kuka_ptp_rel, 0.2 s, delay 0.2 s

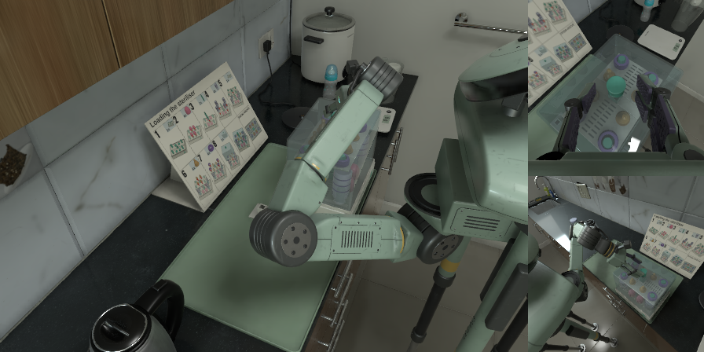R joints -38 105 33 135 69 82 -48, 446 -259 1153, 30 -65 -70, -91 -42 1, 60. Torso joints 616. Base. Camera 407 678 1701, 20 -75 -64, -97 -24 -2

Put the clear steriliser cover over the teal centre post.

PTP_REL {A1 -0.52, A2 1.27, A3 -4.28, A4 -3.44, A5 -3.41, A6 3.59, A7 1.07}
